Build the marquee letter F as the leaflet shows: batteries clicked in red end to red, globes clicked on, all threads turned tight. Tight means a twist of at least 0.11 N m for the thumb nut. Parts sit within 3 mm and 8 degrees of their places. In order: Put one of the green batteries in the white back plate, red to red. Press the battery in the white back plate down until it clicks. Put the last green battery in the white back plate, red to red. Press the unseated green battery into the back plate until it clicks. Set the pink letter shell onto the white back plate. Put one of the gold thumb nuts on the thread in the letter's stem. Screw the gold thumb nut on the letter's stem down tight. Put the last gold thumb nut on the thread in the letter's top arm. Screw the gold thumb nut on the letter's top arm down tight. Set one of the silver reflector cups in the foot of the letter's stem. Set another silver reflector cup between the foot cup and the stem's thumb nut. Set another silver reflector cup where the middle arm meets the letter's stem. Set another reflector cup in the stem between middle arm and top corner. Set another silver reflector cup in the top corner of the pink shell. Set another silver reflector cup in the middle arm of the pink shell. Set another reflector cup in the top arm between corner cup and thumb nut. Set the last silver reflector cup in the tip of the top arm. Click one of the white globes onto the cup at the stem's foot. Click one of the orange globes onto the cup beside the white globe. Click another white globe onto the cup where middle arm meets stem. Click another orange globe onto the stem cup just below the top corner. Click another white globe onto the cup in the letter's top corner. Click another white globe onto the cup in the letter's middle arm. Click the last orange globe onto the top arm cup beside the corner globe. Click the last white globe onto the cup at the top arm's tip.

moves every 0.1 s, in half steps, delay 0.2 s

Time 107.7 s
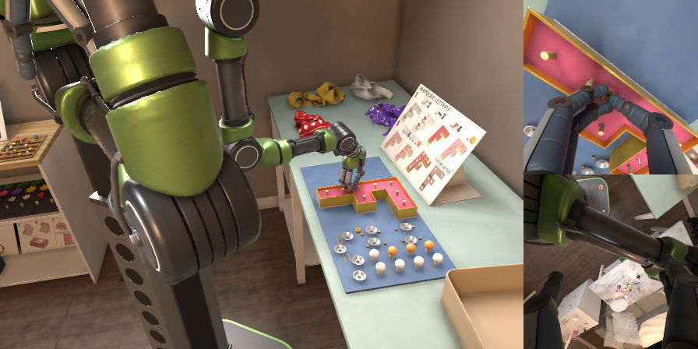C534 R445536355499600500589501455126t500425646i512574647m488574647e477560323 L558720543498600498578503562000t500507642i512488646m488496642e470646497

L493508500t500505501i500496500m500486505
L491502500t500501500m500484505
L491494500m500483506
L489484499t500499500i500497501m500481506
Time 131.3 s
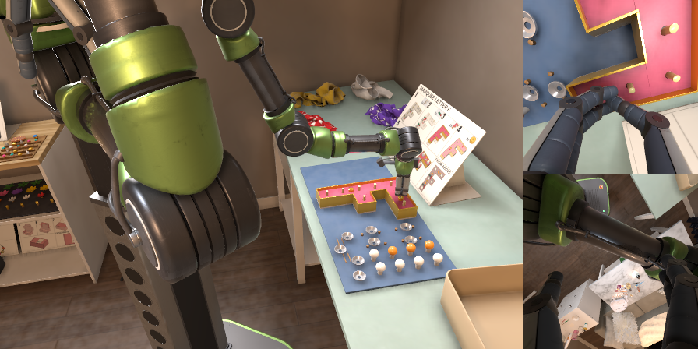C534 R445536356499600500589501455126t500425646i512574647m488574647e477560323 L596717525500600495508505600000t500503641i512500645m488500644e512638503

L496498500499352502500i500497501
L494498499497352501500
L494496499497350501500
L494498499496350500500t500500501m500501500
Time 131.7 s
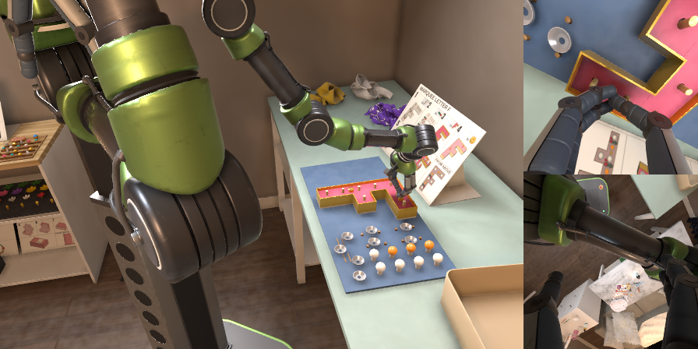C534 R445536356499600500589501455126t500425646i512574647m488574647e477560323 L596717526505600497432505573000t500507643i512497646m488497646e526631505

L497498498497350501500t500488494i500509495m500510495
L497498498497352501500t500478487i500518490m500518490
L497496498497352501500t500477485i500519489m500519489
L497496498497352501500t500485491i500513493m500513493
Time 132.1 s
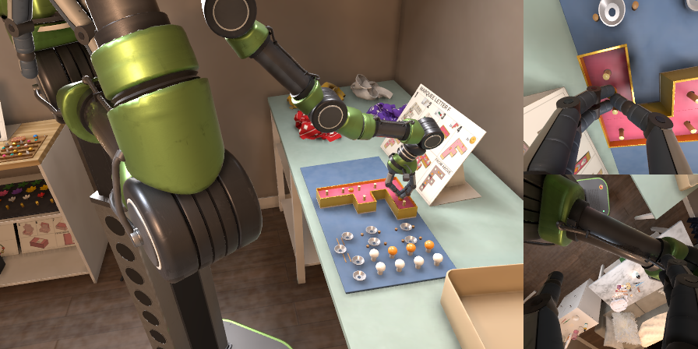C534 R445536356499600500589501455126t500425646i512574647m488574647e477560323 L596717525507600501400507499000t500505642i512498645m488499645e532626511

L498498499495350501500t500494497i500507497m500507497
L499498497495350501500t500499500i500502499m500502499
L499498497495350501500t500505503i500497502m500497502
L498498499496350500500t500506503i500496502m500496502
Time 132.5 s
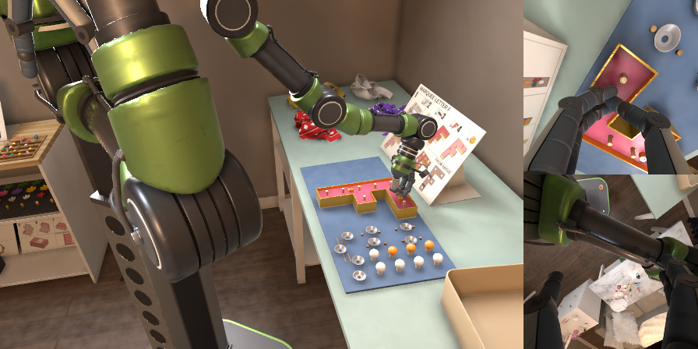C534 R445536356499600500589501455126t500425646i512574647m488574647e477560323 L596717525503600505434506425000t500502640i512500645m488500645e527628514

L498498499497350498500
L498498499498350496500
L499498497498352496500
L500498500499352497500t500494497i500505497m500505497
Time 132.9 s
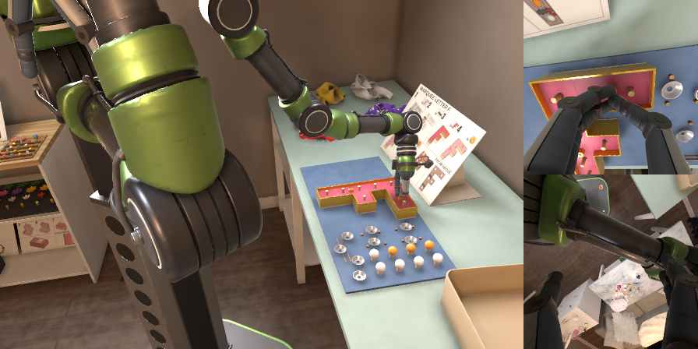C534 R445536356499600500589501455126t500425646i512574647m488574647e477560323 L596717525498600505511505401000t500507643i512496647m488497646e515636513

L500498500499352497500t500483490i500514492m500514492
L502498501500354496500t500475484i500520488m500520488
L502498501502364497500t500484490i500514492m500514492
L502498501503378495500t500493496i500507496m500507496
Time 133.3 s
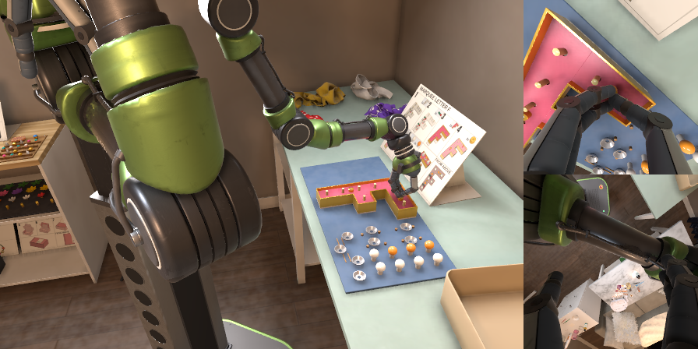C534 R445536356499600500589501455126t500425646i512574647m488574647e477560323 L596717525495600502581506441000t500504641i512499645m488499645e503641508

L502498501503408495500t500499500i500502499m500502499
L502498501501444494500t500505503i500497502m500497502
Lt500507503i500496502m500496502
L499498502501492498500
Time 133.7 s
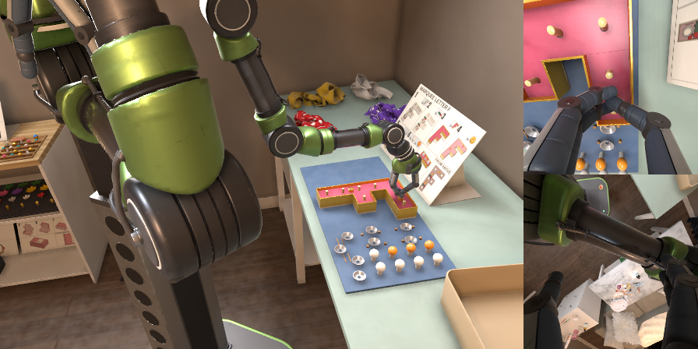C534 R445536356499600500589501455126t500425646i512574647m488574647e477560323 L596717525495600500600505502000t500502640i512499644m488499644e498643505

hold
hold
L500512500t500494498i500505498m500505498
L500522500499506502500t500483491i500514493m500514493
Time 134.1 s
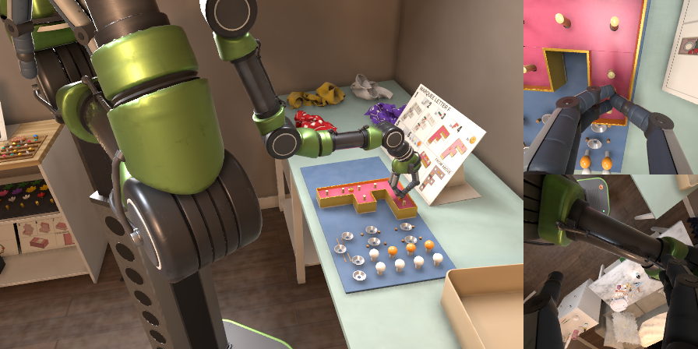C534 R445536356499600500589501455126t500425646i512574647m488574647e477560323 L596717525497600500600503508000t500508643i512496646m488496646e498643505

L500522500501534503500t500475485i500521488m500521488
L497514501501566503500t500483490i500515492m500516492
L497512501500600500500t500492496i500508496m500508496
L499510502498622499500t500499500i500502500m500502499
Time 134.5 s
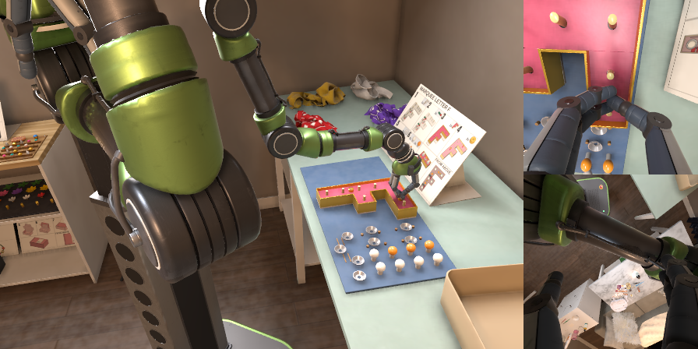C534 R444536356500600500589501455126t500425646i512574647m488574647e477560323 L596719525496600500600504499000t500501639i512500643m488501644e500642506

L500510500498638499500t500504502i500497502m500497501
L500510500498646499500t500506503i500495503m500495502
L497510501497650501500m500495502
L497510501497650501500t500505502i500496503m500495502
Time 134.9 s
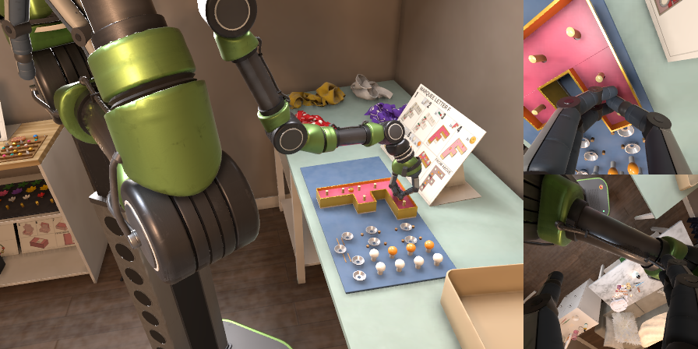C534 R444536355500600500589501455126t500425646i512574647m488574647e477560323 L596719525496600504578505438000t500504641i512499643m488500644e506640509

L499510502497650501500t500505502
L499510502497650501500t500496498i500503500m500502499
L499510502499652502500t500485492i500511495m500511494
L499510502499652502500t500479487i500516491m500516490
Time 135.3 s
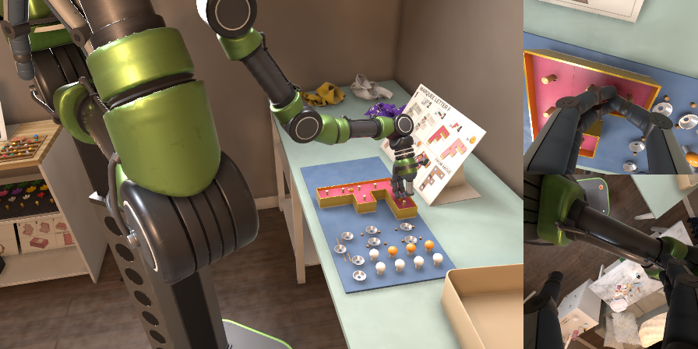C534 R444536355500600500589500455126t500425646i512574647m488574647e478560323 L596719525500600506507506400000t500505641i512499643m488500644e519633514

L498508499501652503500t500480488i500516492m500515491
L497508498502650501500
L495506497502650501500t500482490
L495506497499650502500
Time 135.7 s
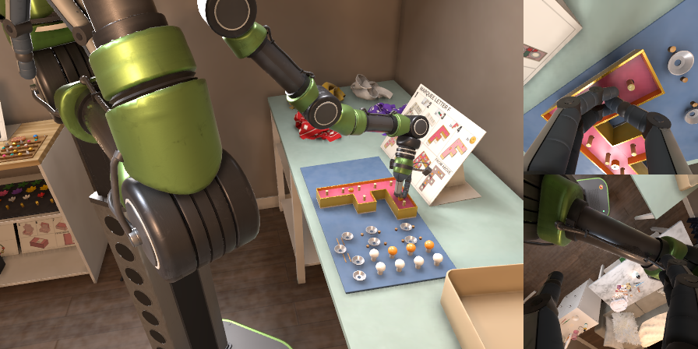C534 R445536356500600500589501455126t500425646i512574647m488574647e478560323 L596719526505600505431507428000t500501639i512502642m488503642e531625515

L494506499500650504500i500515493m500514492
L494506499500650504500t500484490i500513494m500513493
L496508500501650505500t500489494i500509497m500508496
L496508500502652504500t500495498i500504499m500504499
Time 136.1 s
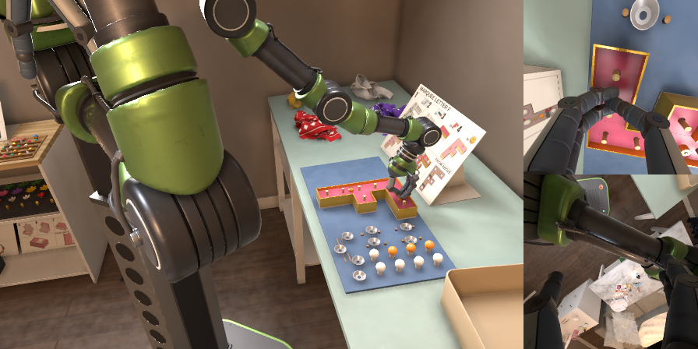C534 R445536356499600500589501455126t500425646i512574647m488574647e477560323 L596719526507600500400507503000t500501640i512502642m488503643e534624510

L496508500504652505500t500501501i500499502m500499501
L496508500503650502500t500506503i500494504m500494503
L496508500503650502500t500506503m500494503
L497510501502650501500t500502501i500497502m500496502
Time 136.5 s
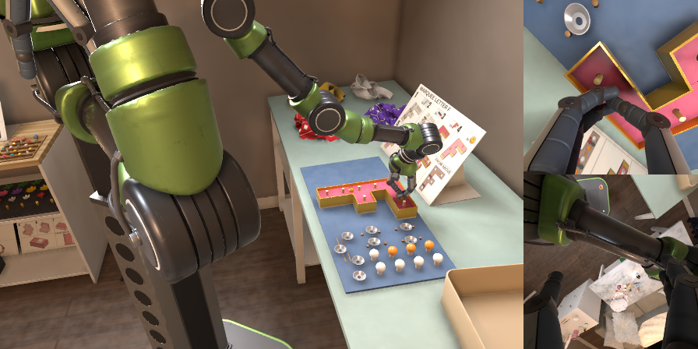C534 R444536356500600500589501455126t500425646i512574647m488574647e477560323 L596719526504600496435506576000t500503641i512501643m488502644e525631505

L497510501503652499500t500500501i500498502m500498501
L497510501503650499500t500499500i500499501m500499500
L497510501503648499500t500498500i500500501m500501500
L497510501501646498500t500497500i500501501
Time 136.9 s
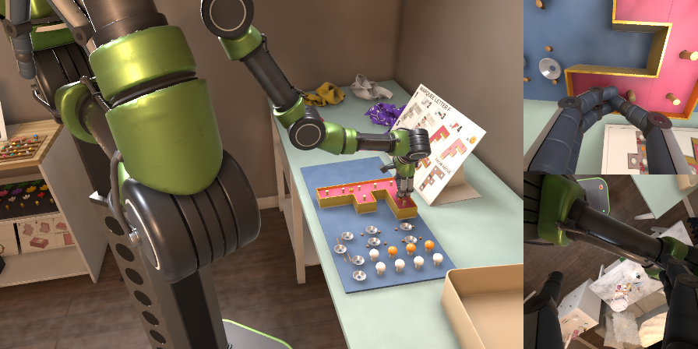C534 R445536356499600500589501455126t500425646i512574647m488574647e478560323 L596719526499600495513505599000t500504641i512501643m488501644e511639503

L497510501501636498500t500496499i500502500m500502499
L499508502500620496500t500495499i500503500m500502499
L498500503500586496500i500503499m500503498
L498488503t500494498i500505499m500505498
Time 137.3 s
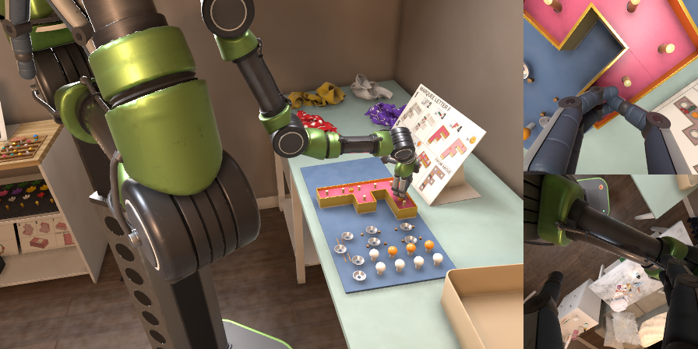C534 R444536356500600500589501455126t500425646i512574647m488574647e478560323 L596719525495600497580505560000t500503642i512501644m488501644e501642503

L498486503501494498500t500494498i500506498
L498486503500448500500t500493497i500507497m500507497
L497490501500408500500t500493497i500508496m500508496
L496492502500382500500t500492496
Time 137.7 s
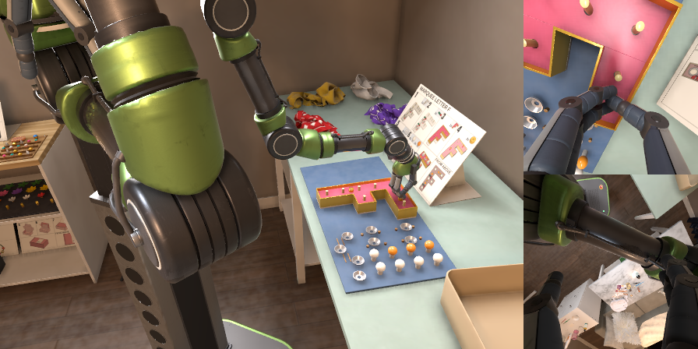C534 R445536356499600500589501455126t500425646i512574647m488574647e477560323 L596718525496600499592504538000t500502642i512500645m488500645e499643504

L499496502501366498500i500509495m500509495
L500498504503356499500t500495498i500506497m500506497
L501498503503352499500t500502500i500501499m500500499
L498498503502350501500t500505502i500497501m500497501
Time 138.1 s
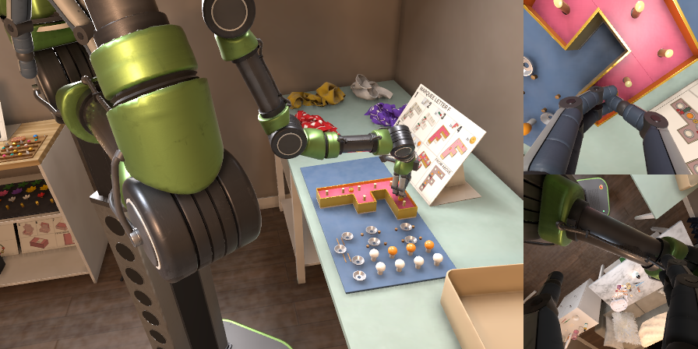C534 R445536356499600500589501455126t500425646i512574647m488574647e477560323 L596717525498600495548505588000t500501642i512500645m488500645e506641503

L496498502502350501500t500505502
L497498501499350502500t500505502m500498501
L496496500499352502500
L496496500497352501500i500498501m500498501
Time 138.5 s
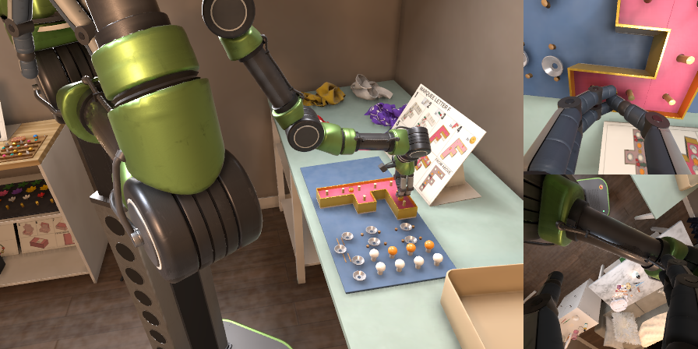C534 R445536356499600500589501455126t500425646i512574647m488574647e477560323 L596717526502600496467505594000t500503642i512498645m488499646e520634504

L496496500497352501500
L496498500498350499500
L495498497498350499500t500505501m500497500
L494498499497350501500
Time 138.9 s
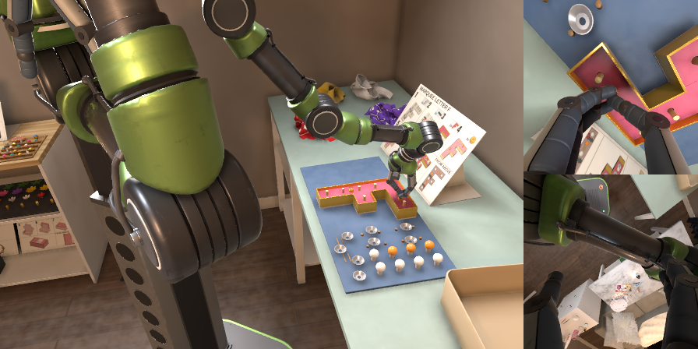C534 R445536356499600500589501455126t500425646i512574647m488574647e477560323 L596717525506600498408506540000t500504642i512498646m488498646e530627508

L497496498497352501500i500497501m500497501
L497498498495352501500
L499498497495350501500
L498498499495350501500t500500501i500501499m500501499
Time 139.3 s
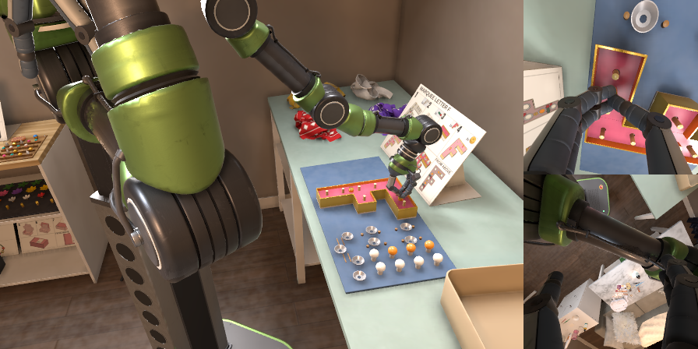C534 R445536356499600500589501455126t500425646i512574647m488574647e477560323 L596717525506600504409507459000t500506642i512497646m488497646e531626513

L499498497496350500500t500488495i500510495m500510495
L498498499496350500500t500478487i500518490m500518490
L499498497497352498500t500477485i500519489m500519489
L500498500497352498500t500485491i500513493m500513493
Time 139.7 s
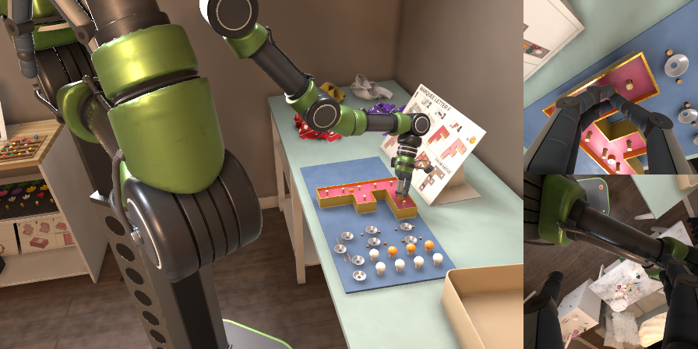C534 R445536356499600500589501455126t500425646i512574647m488574647e477560323 L596717525501600506470506405000t500505642i512498645m488498645e521632514

L500498500498352496500t500494497i500507497m500507497
L500498500499350497500t500499500i500502499m500502499
L500498500500352496500t500505502i500497501m500497501
L500498500500354496500t500506503i500496502m500496502
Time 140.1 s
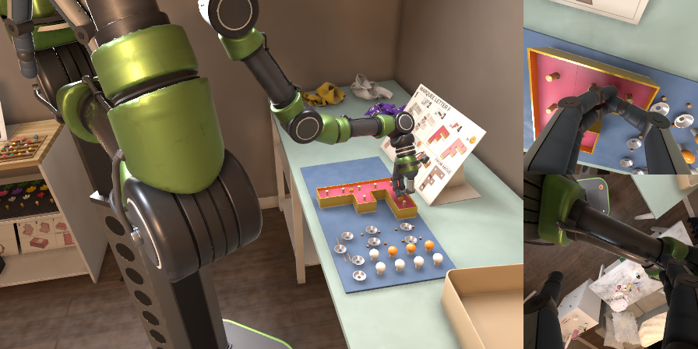C534 R445536356499600500589501455126t500425646i512574647m488574647e477560323 L596717525497600504550505413000t500502641i512500645m488500645e509639511

L500498500500364496500t500505502
L502498501502376497500
L503498502502408497500i500499500
L503498502502446497500t500490495i500509495m500509495
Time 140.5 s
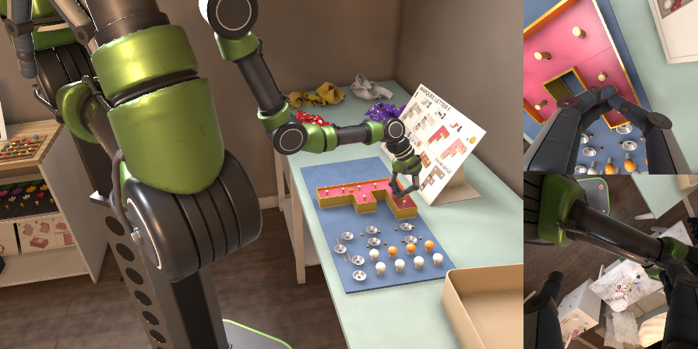C534 R445536356499600500589501455126t500425646i512574647m488574647e477560323 L596717525494600500597506476000t500507643i512496646m488496646e500642506

L502498501502476497500t500479488i500517490m500517490
Lt500476485i500520488m500520488
Lt500485491i500513493m500513493
Lt500494497i500507497m500507497
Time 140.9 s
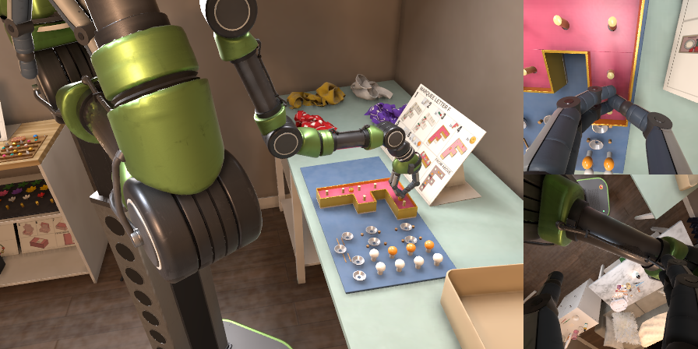C534 R445536356499600500589501455126t500425646i512574647m488574647e477560323 L597717525496600500600504507000t500502640i512499644m488500644e499643505

L497502501t500499500i500502499m500502499
L497512501t500505503i500497502m500497502
L497522501498508499500t500507503i500496502m500496502
L498518499498536499500
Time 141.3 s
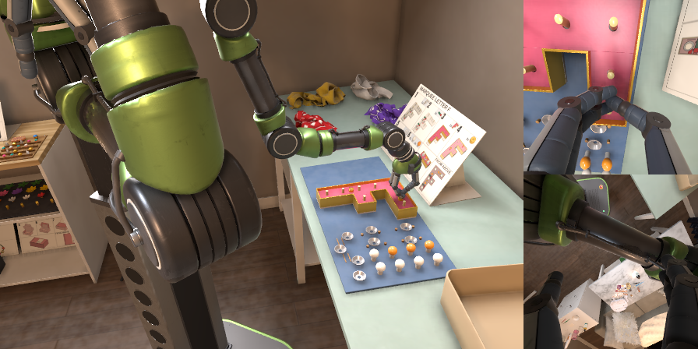C534 R445536356499600500589501455126t500425646i512574647m488574647e477560323 L596718525496600500600504508000t500503641i512498645m488498645e499643505

L496514500500568500500
L496514500499602502500
L497514498499624502500t500501500
L498512499498640499500
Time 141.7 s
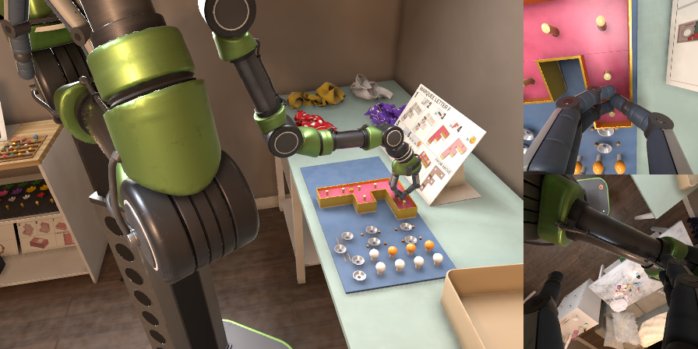C534 R444536355500600500589500455126t500425646i512574647m488574647e477560323 L596719525496600501598504478000t500508643i512498645m488499645e501642506

L497512498498646499500t500497500i500501501m500500501
L497512498498650499500t500496499i500501500
L497512498497650501500t500497500i500502501m500501501
L496512500496650502500i500502500
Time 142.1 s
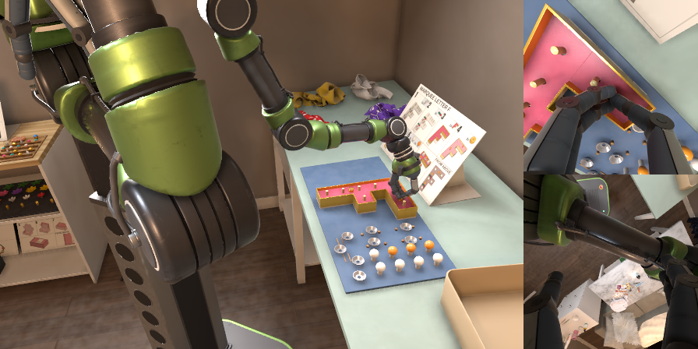C534 R444536355500600500589501455126t500425646i512574647m488574647e478560323 L596719525498600505554505416000t500508643i512498645m488499645e509639511

L496512500498650503500t500497500m500501500
L496514500499650502500i500502500
L496514500499650502500t500496500m500501500
L495514501502650501500
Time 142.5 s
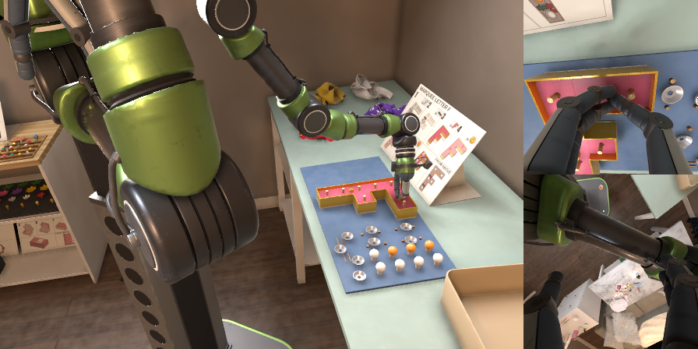C534 R444536355500600500589500455126t500425646i512574647m488574647e478560323 L596719525502600505474506404000t500508644i512498645m488500645e523631515

L495512501502650501500i500503500
L496514502502652501500i500503499
L496514502501652503500t500496499
L498514503501652503500m500502499
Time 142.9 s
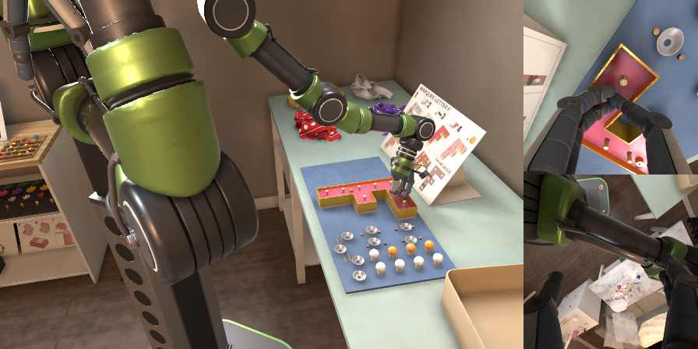C534 R444536355500600500589500455126t500425646i512574647m488574647e478560323 L596719525506600503411507454000t500508644i512498646m488500645e533624514

L498514503500650504500
L498514503501650505500
L498514503502650504500
L499514502503650502500
